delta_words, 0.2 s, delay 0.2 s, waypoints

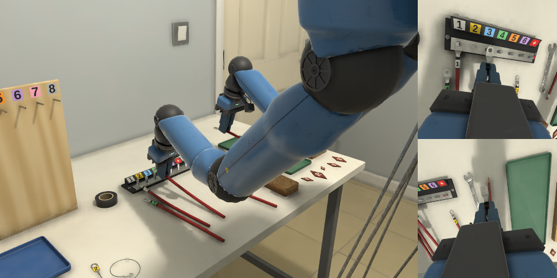R 55 461 1229, -19 96 20, 72 0 70, 9. L -137 533 1038, -15 91 39, 72 -17 68, 9. Camera 584, 0 38 93, 100 0 0

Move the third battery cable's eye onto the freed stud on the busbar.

R left 1 up 1 near 1 tipaway 0 close 9 L left 1 down 6 near 1 tipaway 0 close 9
